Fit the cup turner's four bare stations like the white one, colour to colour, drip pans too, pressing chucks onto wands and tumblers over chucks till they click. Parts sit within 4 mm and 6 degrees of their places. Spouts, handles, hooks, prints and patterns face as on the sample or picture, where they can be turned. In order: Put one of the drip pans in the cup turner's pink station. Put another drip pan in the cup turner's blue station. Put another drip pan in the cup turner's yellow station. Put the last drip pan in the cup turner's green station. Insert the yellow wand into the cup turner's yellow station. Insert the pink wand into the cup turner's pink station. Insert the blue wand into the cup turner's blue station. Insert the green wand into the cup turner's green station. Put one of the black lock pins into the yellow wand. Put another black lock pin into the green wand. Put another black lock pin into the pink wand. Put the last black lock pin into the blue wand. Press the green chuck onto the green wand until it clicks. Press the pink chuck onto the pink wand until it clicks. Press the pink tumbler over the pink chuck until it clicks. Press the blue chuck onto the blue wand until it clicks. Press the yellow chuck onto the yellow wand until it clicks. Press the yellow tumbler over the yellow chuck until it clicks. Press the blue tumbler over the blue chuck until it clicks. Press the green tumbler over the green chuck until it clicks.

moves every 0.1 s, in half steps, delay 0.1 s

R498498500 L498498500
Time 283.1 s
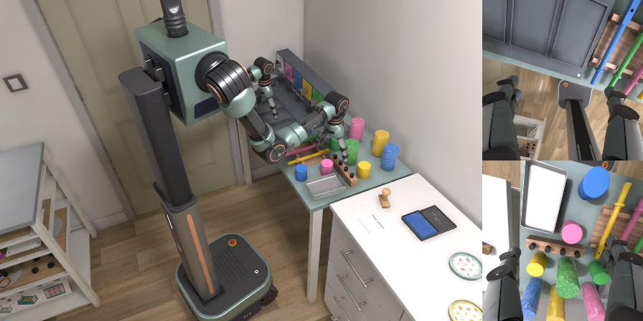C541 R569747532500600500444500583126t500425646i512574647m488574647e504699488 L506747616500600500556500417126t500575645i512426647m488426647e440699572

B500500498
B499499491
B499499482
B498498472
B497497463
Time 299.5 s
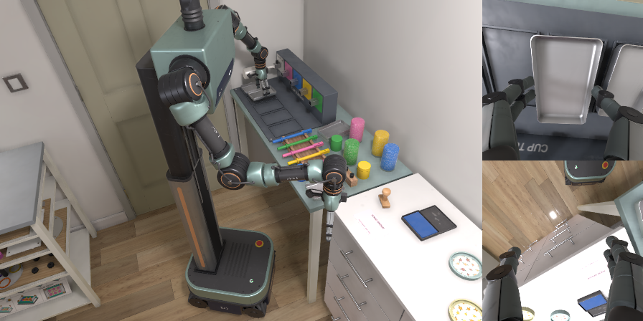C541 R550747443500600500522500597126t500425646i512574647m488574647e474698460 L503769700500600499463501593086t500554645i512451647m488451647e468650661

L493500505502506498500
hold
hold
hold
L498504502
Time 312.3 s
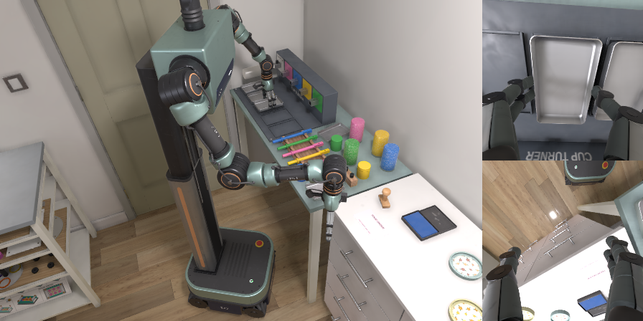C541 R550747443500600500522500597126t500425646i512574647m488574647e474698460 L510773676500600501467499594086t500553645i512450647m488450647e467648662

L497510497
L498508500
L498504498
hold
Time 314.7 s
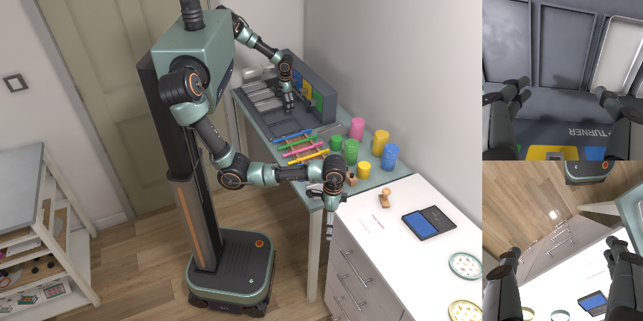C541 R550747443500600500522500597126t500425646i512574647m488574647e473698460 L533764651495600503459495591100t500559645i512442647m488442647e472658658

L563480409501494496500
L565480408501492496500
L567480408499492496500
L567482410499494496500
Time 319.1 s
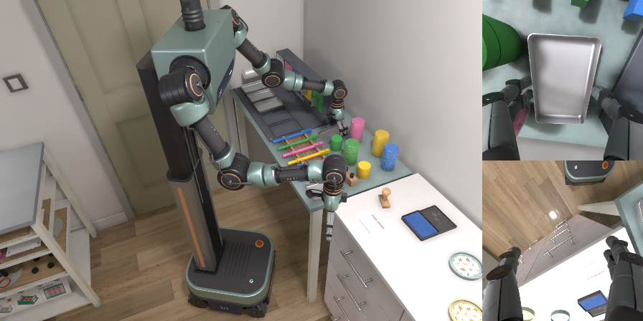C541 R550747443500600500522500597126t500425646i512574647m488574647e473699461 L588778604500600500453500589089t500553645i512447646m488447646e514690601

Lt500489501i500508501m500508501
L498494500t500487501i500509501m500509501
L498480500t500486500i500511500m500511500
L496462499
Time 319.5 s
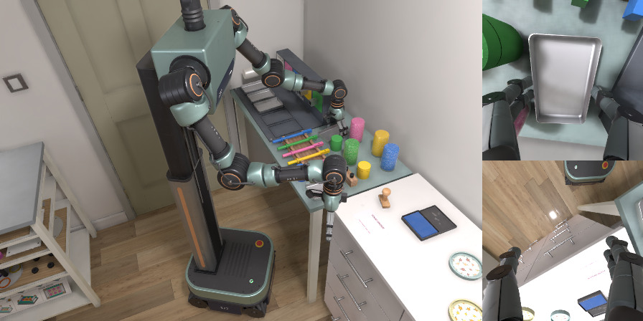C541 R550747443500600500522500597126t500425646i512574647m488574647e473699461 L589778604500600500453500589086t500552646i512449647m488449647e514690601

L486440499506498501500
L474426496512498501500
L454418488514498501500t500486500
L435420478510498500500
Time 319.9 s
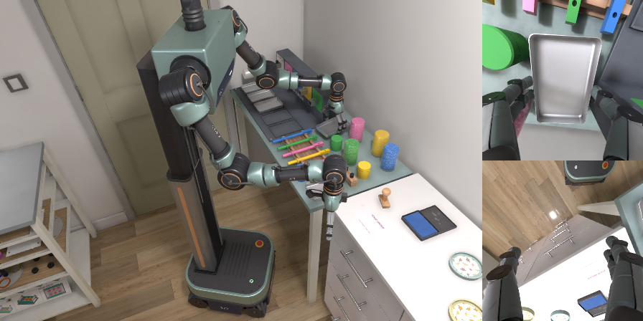C541 R551747443500600500522500597126t500425646i512574647m488574647e473699461 L585765604500600506453495588085t500552646i512449647m488449647e508693604

L417432478506502501500
L403448483504504501500
L394464499502504502500
L393478519502504502500
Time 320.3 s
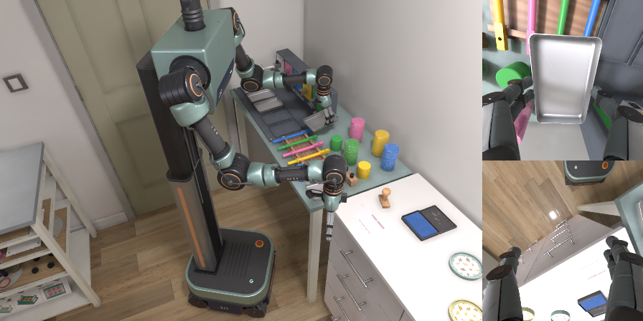C541 R550747443500600500522500597126t500425646i512574647m488574647e473699461 L567752600500599510454491588085t500552646i512449647m488449647e492698609

L398490545500504500500
L404498565498504500500
L415506578496504499500
L420514585494504501500
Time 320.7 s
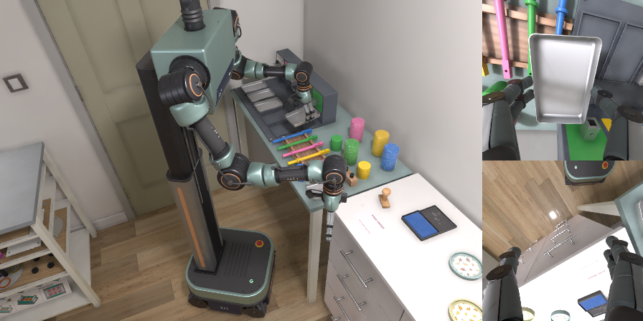C541 R550747443500600500522500597126t500425646i512574647m488574647e473699461 L549751608501599511456491589085t500552646i512449647m488449647e474692629

L428522586494504501500
L436530586494506501500
L442538588494506501500
L446542586494508501500
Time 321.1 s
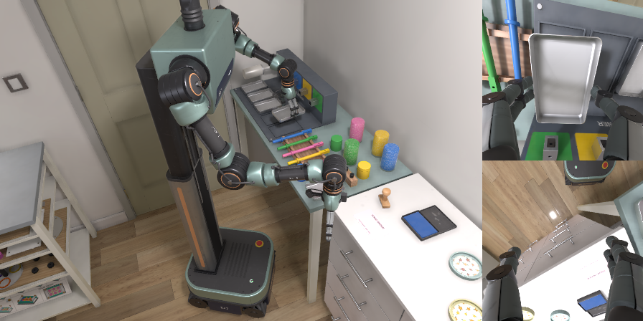C541 R550747443500600500522500597126t500425646i512574647m488574647e473698461 L532757628501600506460495591085t500552646i512449647m488449647e468666654

L449548583494508501500
L454550578494508499500
L464544562496506499500
L474532541498504500500
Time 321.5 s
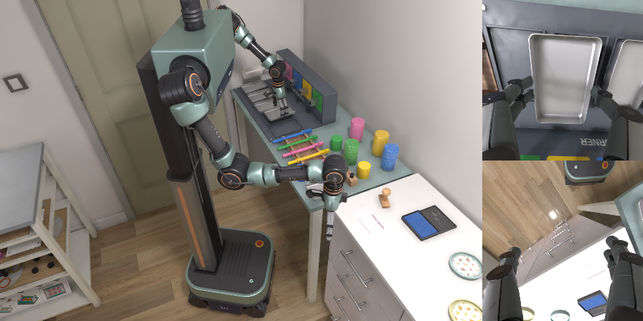C541 R551747443500600500522500597126t500425646i512574647m488574647e474698460 L523767645501600501465499594085t500552646i512450647m488450647e468652660

L486516517498502500500
hold
hold
hold
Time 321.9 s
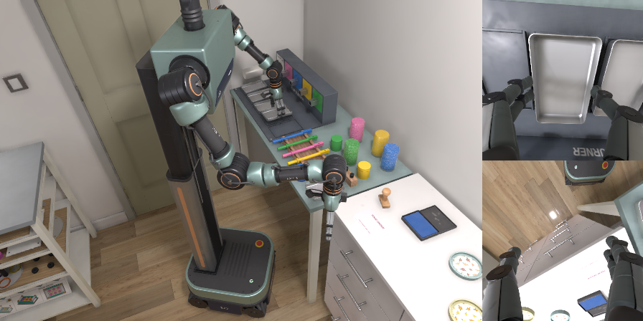C541 R550747443500600500522500597126t500425646i512574647m488574647e474698460 L520771649501600500466500594085t500552646i512450647m488449647e466655659

hold
hold
L498502500502500502500
L496506499503502503500
L498510500
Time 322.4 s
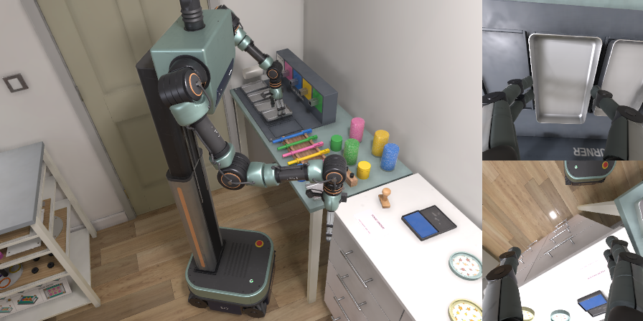C541 R550747443500600500522500597126t500425646i512574647m488574647e474698460 L520771649500600500466500594085t500552646i512450647m488450647e465656659

L496512499
L498514500
L497512497
L498510498
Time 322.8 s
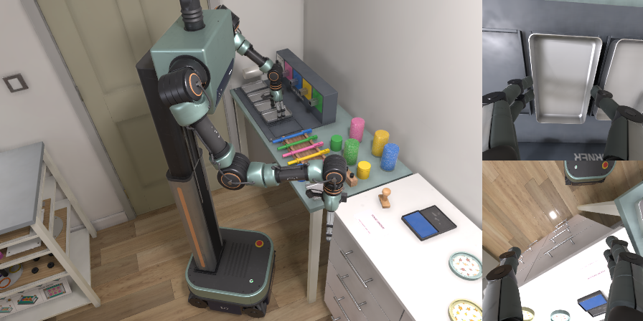C541 R550747443500600500522500597126t500425646i512574647m488574647e473698461 L520774649500600502467499594085t500552646i512450647m488450647e463661656

L498508500
hold
hold
hold
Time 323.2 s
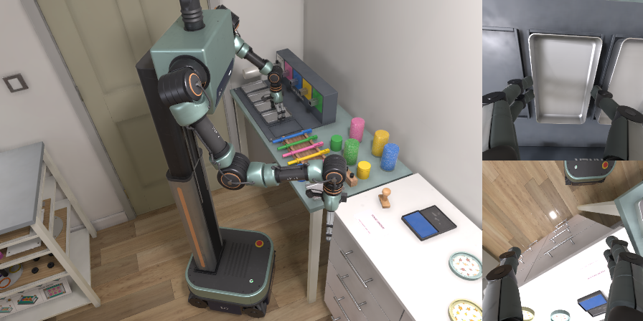C541 R550747443500600500522500597126t500425646i512574647m488574647e474698461 L520776649500600501467499594085t500552646i512450647m488450647e462664655

Lt500490500i500508500m500507500
R498498500 L498498500t500497500i500503500m500502500
Lt500501500i500499500m500499500
Lt500502500i500498500m500498500
Lt500503500i500497500m500497500
L498494500t500504500i500496500m500496500
L498478500t500505500i500495500m500495500
L498462498500498500500
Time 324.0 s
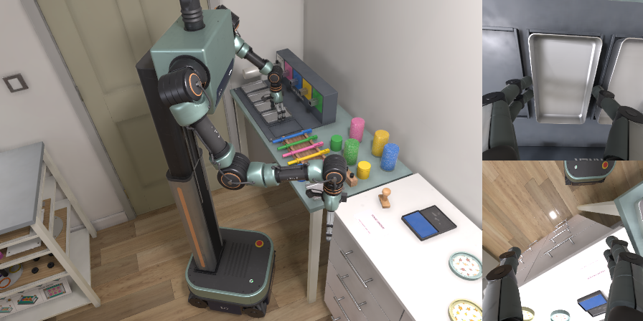C541 R550747443500600500522500597126t500425646i512574647m488574647e474698461 L520776649500600502467499594091t500555646i512447647m488447647e462663655

L503464488502486500500
L509472479502474500500
L512480472504466501500i500499500
L515482469504462499500
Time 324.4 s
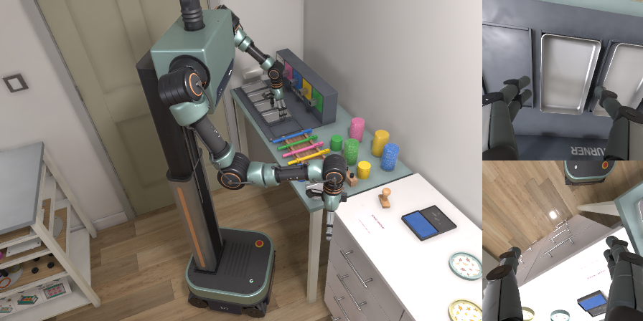C541 R550747443500600500522500597126t500425646i512574647m488574647e474698461 L521770648500600502461498592099t500559646i512443647m488443647e466656659

L515484469504462499500
L515484469504462499500
L515484469504462499500
L515486470504464499500
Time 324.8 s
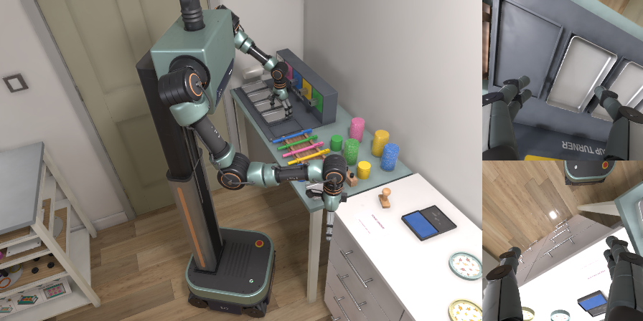C541 R550747443500600500522500597126t500425646i512574647m488574647e474698461 L525767641499600505435495576100t500559646i512442647m488443647e466659657

L511488476502472498500
L508492483502480498500
hold
hold
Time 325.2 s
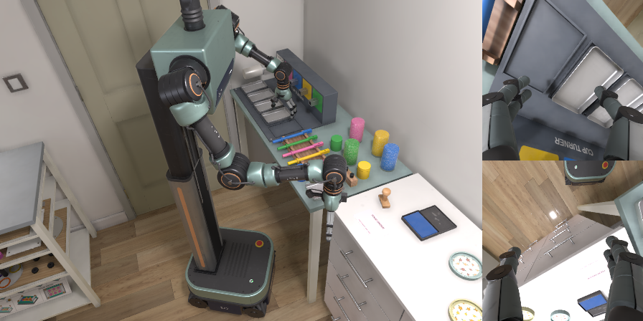C541 R550747443500600500522500597126t500425646i512574647m488574647e474698461 L528765637498600507420494560100t500559646i512442647m488443647e465664655

L496496499500500500500
hold
hold
B499500499
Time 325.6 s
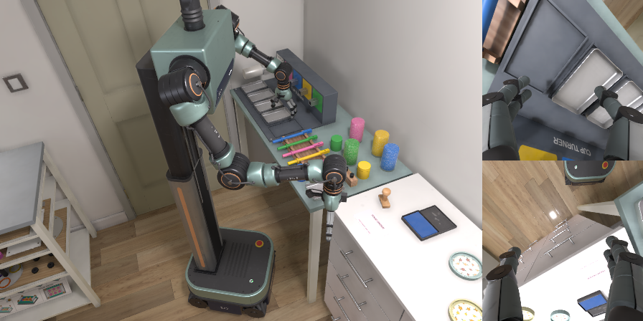C541 R550747443500600500522500597126t500425646i512574647m488574647e473698461 L528764636498600508420494559100t500559646i512442647m488443647e465664655

B494495490
L498498500 B484487473
B473478455
B465473442
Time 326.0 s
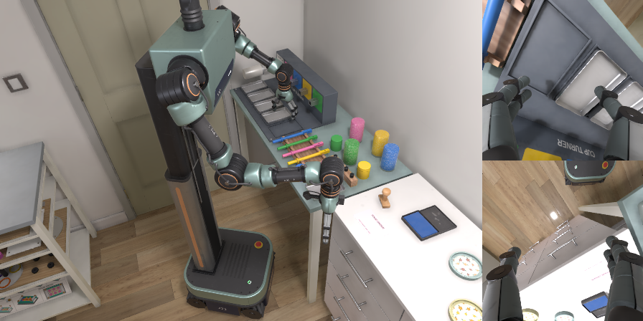C541 R546747439499600500526501597126t500425646i512574647m488574647e468698458 L529765633498600507422494562100t500559646i512442647m488443647e466664653

B461470437
B461471437
B468475447
B478483463
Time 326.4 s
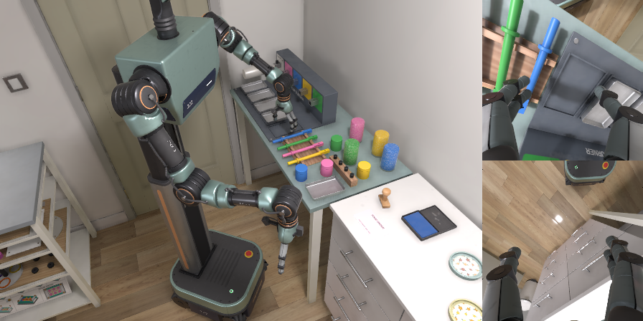C541 R507747412500600500542500591126t500425646i512574647m488574647e436699446 L526764606500600508434494575100t500559646i512442647m488443647e469664639

B489492481
hold
hold
hold
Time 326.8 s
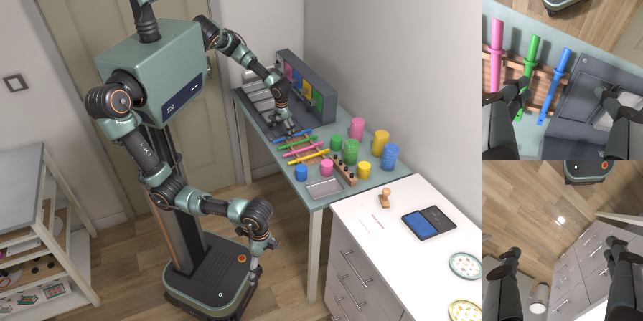C541 R492747406500600500548500588126t500425646i512574647m488574647e424698444 L524764598500600508439494579100t500559646i512442647m488443647e470664633

hold
hold
hold
hold
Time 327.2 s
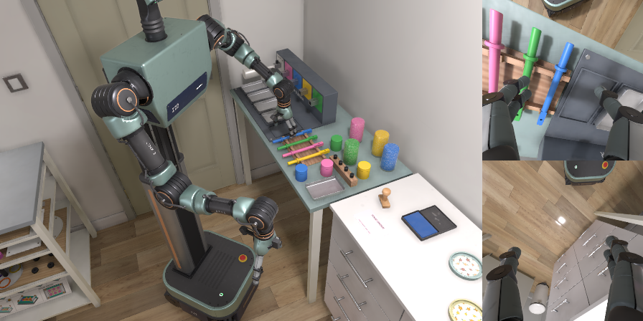C541 R494747406500600500548500588126t500425646i512574647m488574647e425699444 L525764598500600508439494579100t500559646i512442647m488443647e470664633

hold
hold
hold
L500496492500492500500
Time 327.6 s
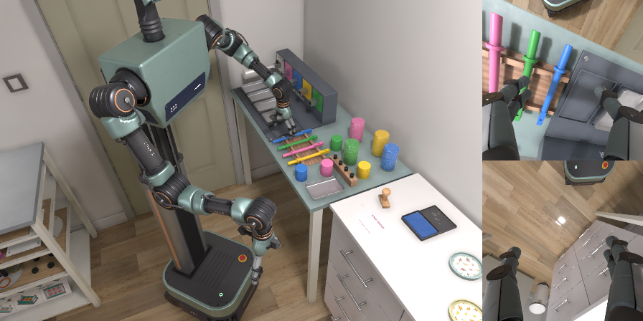C541 R494747406500600500548500588126t500425646i512574647m488574647e424698444 L525764598500600508439494579100t500559646i512442647m488443647e470664633

L500494482498484500500
L505494470498478498500
L508494463498472498500
L511494457498466500500
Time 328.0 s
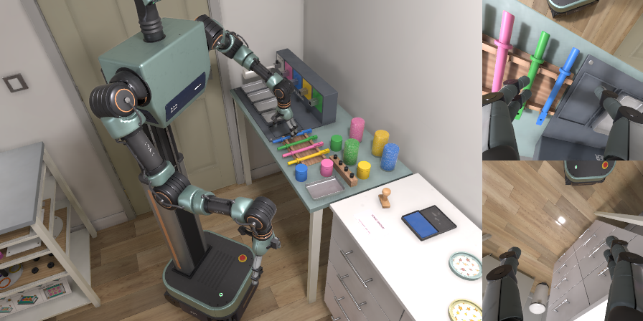C541 R494747406500600500548500588126t500425646i512574647m488574647e424698444 L526764595500600507432495573100t500559646i512442647m488443647e469667631

L514492456498462500500
L514492454496462499500
L513492452497462497500
L513494452498460498500
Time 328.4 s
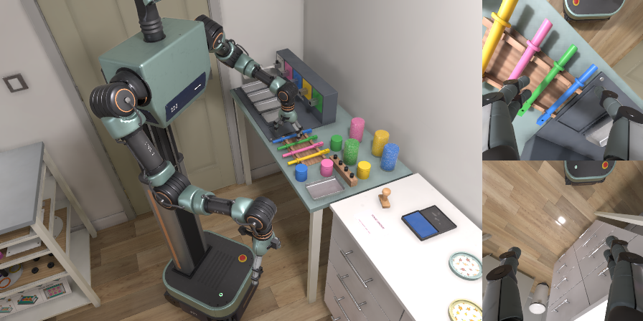C541 R494747406500600500548500588126t500425646i512574647m488574647e424698444 L529763587498600505417496555100t500559646i512442647m488443647e469676625

L513492452498460500500
L513492452498460500500
L512494454498462498500
L513494452498462498500
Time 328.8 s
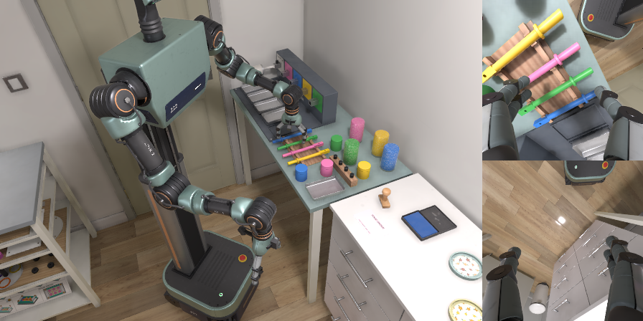C541 R494747406500600500548500588126t500425646i512574647m488574647e424698444 L532762576498600503404497526100t500559646i512442647m488443647e469684616

L513494450500462500500
L513494450500462500500
L516492448498460500500
L515492450498462498500
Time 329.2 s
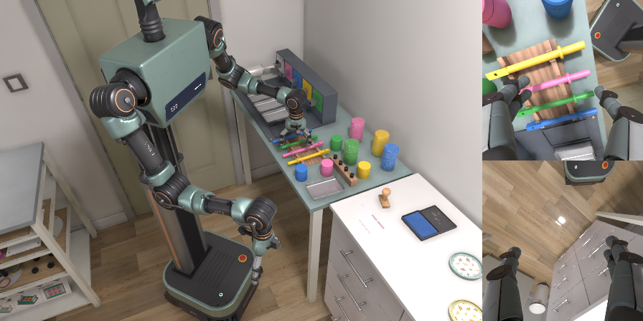C541 R494747406500600500548500588126t500425646i512574647m488574647e424699444 L535761566498600502400498502100t500559646i512442647m488443647e469692605

L513494450500462498500
L511494449500462500500
L513494450500462500500
L515494450500462498500
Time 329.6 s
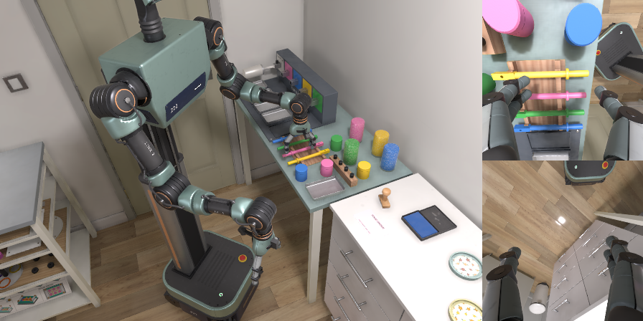C541 R494747406500600500548500588126t500425646i512574647m488574647e424699444 L539760554498600501404498471100t500559646i512442647m488443647e471697594

L513494450500460498500
L513494452500462498500
L513496452500462500500
L513498450500462500500
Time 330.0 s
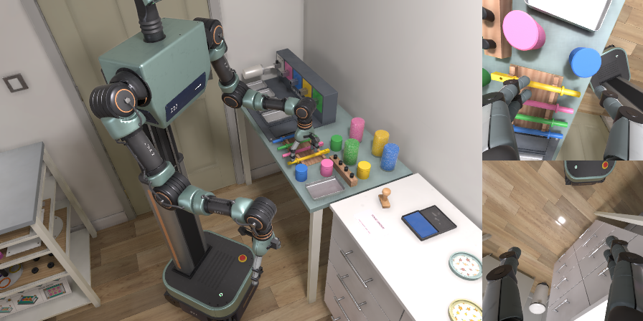C541 R494747406500600500548500588126t500425646i512574647m488574647e424699444 L542759544499600501416499445100t500559646i512442647m488443647e473701582

L511498451502462498500
L511498451502462498500
L511498449502460500500
L511500451500462500500
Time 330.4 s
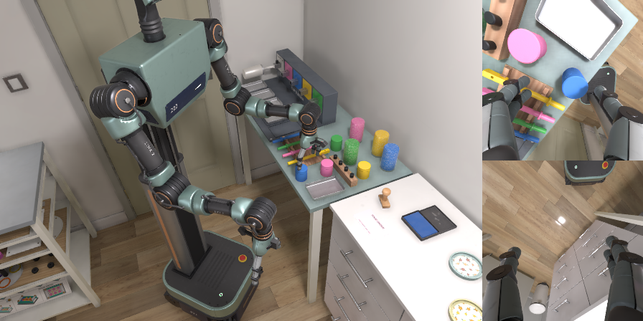C541 R494747406500600500548500588126t500425646i512574647m488574647e424699444 L545759533498600501435500424100t500559646i512442647m488443647e476702570

L511502451500462498500
L512504456502462498500
L514504456502462498500
L515506458500460498500
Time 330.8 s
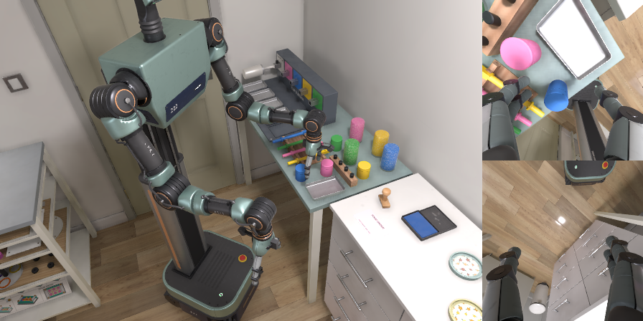C541 R494747406500600500548500588126t500425646i512574647m488574647e424699444 L548760523498600502459501409100t500559646i512442647m488443647e478701559

L514510462500462498500
L517514469500462498500
L518518473498462498500
L523522480498460498500
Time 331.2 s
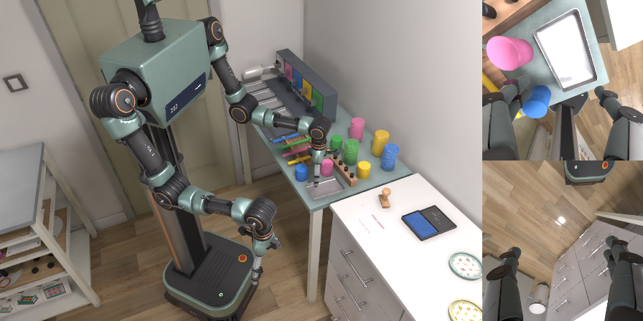C541 R494747406500600500548500588126t500425646i512574647m488574647e424699444 L552763515498600502486502401100t500559646i512442647m488443647e483699551

L523524487498462498500
L524526493498464498500
L521528498498468498500
L518524502498474498500
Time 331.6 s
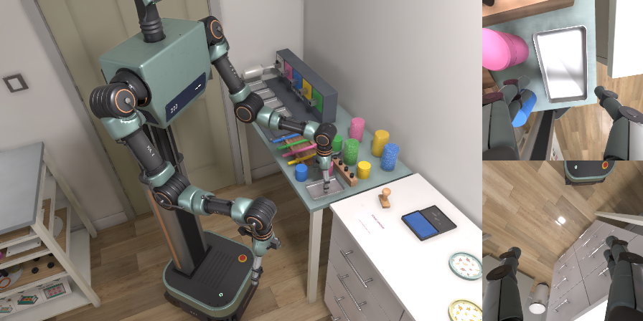C541 R494747406500600500548500588126t500425646i512574647m488574647e424699444 L556767512499600501510501401100t500559646i512442647m488443647e488696548

L513518505498480498500
L507508506
L501502504
hold
